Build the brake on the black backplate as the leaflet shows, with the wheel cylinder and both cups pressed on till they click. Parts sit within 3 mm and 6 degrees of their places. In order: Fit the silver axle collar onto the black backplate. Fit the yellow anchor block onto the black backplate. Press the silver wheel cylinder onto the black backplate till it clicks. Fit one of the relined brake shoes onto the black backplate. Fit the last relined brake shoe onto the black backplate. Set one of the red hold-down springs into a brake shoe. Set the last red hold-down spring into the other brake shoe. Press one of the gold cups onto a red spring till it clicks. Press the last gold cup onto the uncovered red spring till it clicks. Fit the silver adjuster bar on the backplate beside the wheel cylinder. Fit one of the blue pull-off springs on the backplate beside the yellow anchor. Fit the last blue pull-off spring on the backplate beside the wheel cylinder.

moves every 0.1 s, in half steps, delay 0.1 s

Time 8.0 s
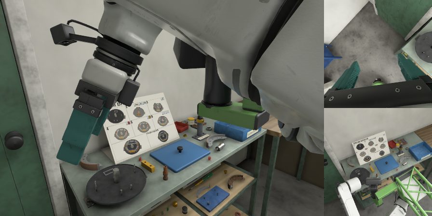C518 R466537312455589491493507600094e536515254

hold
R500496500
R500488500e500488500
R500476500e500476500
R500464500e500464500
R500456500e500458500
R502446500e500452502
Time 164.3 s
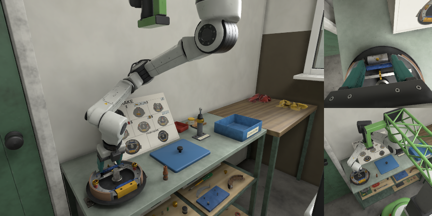C518 R441614412473590533578500563065e477526465

R500512500
R500510500
hold
R500500500
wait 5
R500498500500500500510
R500498500500500500507
hold
hold
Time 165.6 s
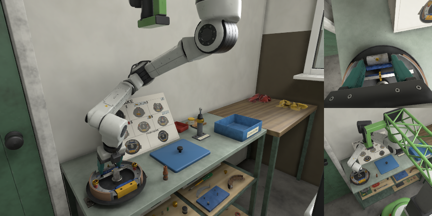C518 R441616412473590533578500563065e477527464

hold
hold
R500486498
R502464499
R506440493
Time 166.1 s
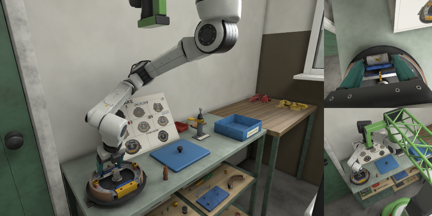C518 R441615412473590533578500563072e477526465

R514422483
R529418464502500500508
R546424443
R557440431e465492457
R557456431e456484442
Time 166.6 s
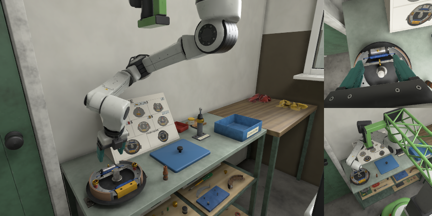C518 R447597404473590533578500563072e473520464

R549478442e459484441
R535500455e472500452
R523510473
hold
R503502497
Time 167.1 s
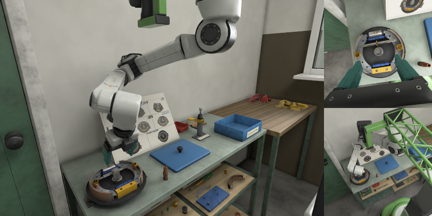C518 R458592391473590534578500563080e465519451

hold
hold
hold
hold
hold
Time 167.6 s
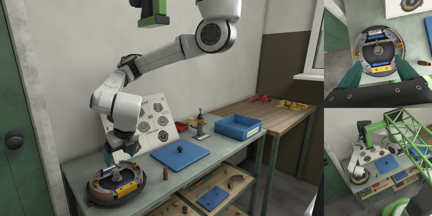C518 R459592391473590534578500563080e465519451

hold
hold
hold
hold
hold
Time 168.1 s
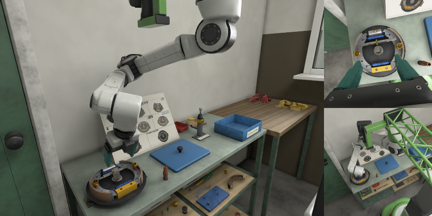C518 R459592391473590534578500563080e465519451

done
